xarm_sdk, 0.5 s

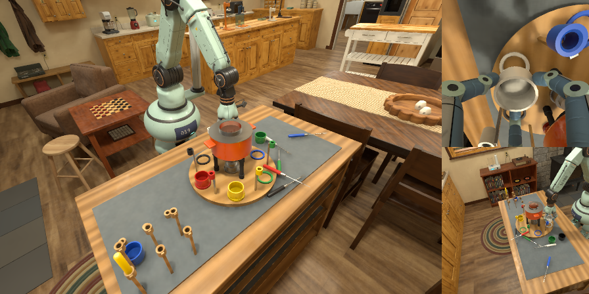R 380 39 118, 0 -1 -100, 80 -61 1, 52, tips 0 -33 146, 30 17 147, -30 17 147. Base. Camera 973 -476 639, -62 49 -61, 65 75 -6
arm.set_servo_cartesian([380.4, 39.0, 118.5, 179.7, 0.5, 52.7])
arm.set_gripper_position(312)
arm.move_thumb(0.0, -33.4, 146.2)
arm.move_index(29.7, 17.4, 146.6)
arm.move_middle(-30.0, 16.9, 146.6)
base.move(0.0, 0.0, 0.0)

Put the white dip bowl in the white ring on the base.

arm.set_servo_cartesian([379.0, 40.0, 79.2, 179.6, 0.3, 52.8])
arm.set_gripper_position(226)
arm.move_thumb(0.0, -20.5, 142.0)
arm.move_index(12.4, 7.8, 140.6)
arm.move_middle(-12.2, 6.7, 140.5)
base.move(0.0, -0.1, 0.0)
